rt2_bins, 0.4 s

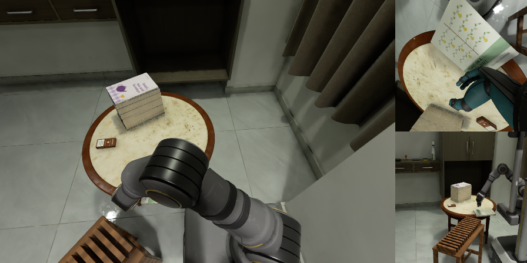R 365 310 571, 98 -14 -11, -11 2 -99, 31, tips 12 17 104, 20 61 105, 5 62 105. Base. Camera 17 158 1229, 60 -3 -80, -5 -100 0

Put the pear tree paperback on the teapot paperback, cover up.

0 127 128 128 128 128 128 155 128 128 128 128 128 128 128 128 128 70 95 141
